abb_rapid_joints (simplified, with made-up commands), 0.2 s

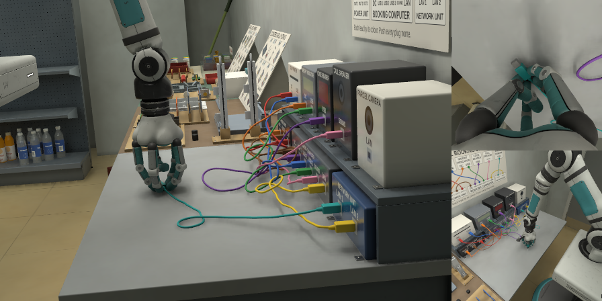R joints 2 38 127 2 15 63, 451 -9 17, 0 1 -100, 40 -92 -1, 30, tips 0 28 100, 14 -4 149, 12 17 147, -12 16 146, -14 -4 149. Torso joints 710. Base. Camera 557 -1286 379, 3 97 -23, 100 -4 -7
MoveAbsJ [1.7,38.4,126.8,1.8,15.1,62.8], v10, fine, tool0;
g_MoveTo 29.8;
Set_thumb [0.0,28.1,99.5];
Set_index [13.6,-3.9,148.8];
Set_middle [11.5,16.8,146.6];
Set_ring [-12.1,16.2,146.4];
Set_little [-13.8,-4.0,148.9];
Set_torso [710.3];
Set_base [0.0,0.0,0.0];

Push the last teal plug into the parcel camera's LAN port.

MoveAbsJ [2.2,37.4,126.9,1.5,16.0,63.4], v40, fine, tool0;
g_MoveTo 29.7;
Set_thumb [0.0,28.1,99.6];
Set_index [5.7,-3.3,144.3];
Set_middle [11.4,16.8,146.5];
Set_ring [-12.1,16.0,146.4];
Set_little [-4.2,-3.1,144.5];
